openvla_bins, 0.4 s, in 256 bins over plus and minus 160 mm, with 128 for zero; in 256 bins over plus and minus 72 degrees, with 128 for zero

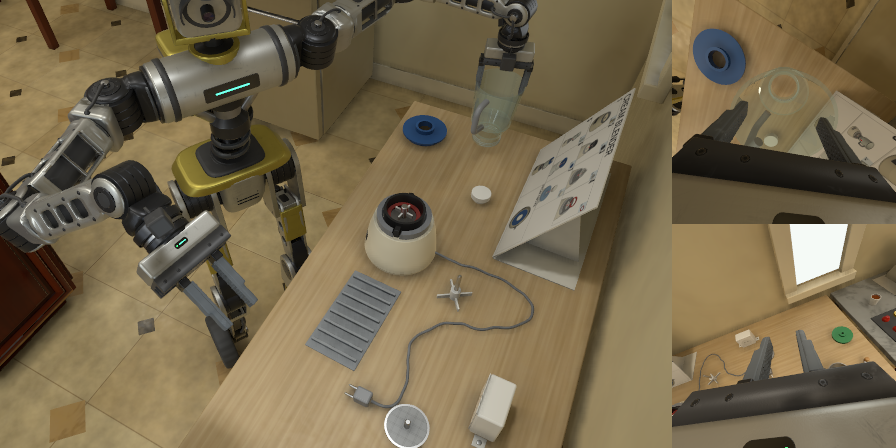R -129 109 695, 68 74 3, -63 60 -48, 34. L 415 -347 1371, 1 64 77, 98 16 -15, 96. Base. Camera 1047, -1 -64 -77

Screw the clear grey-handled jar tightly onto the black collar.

128 128 128 128 128 128 78 128 117 115 128 128 128 255 128 128 128
